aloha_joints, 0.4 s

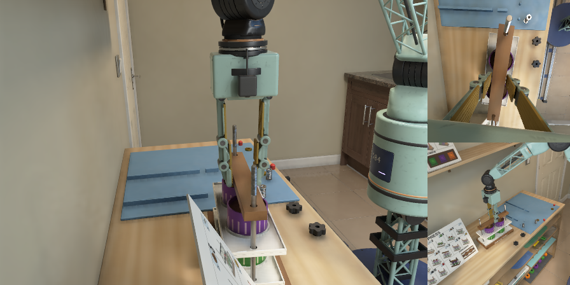R joints -31 43 82 0 55 127, 789 460 195, 0 0 -100, -99 10 0, 46. Torso joints 155. Camera 957 1107 486, -16 -93 -32, -98 17 -3
[-0.544, 0.751, 1.432, 0.001, 0.957, 2.217, 0.26, 0.155]

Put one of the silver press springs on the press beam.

[-0.544, 0.747, 1.430, 0.003, 0.962, 2.216, 0.30, 0.155]
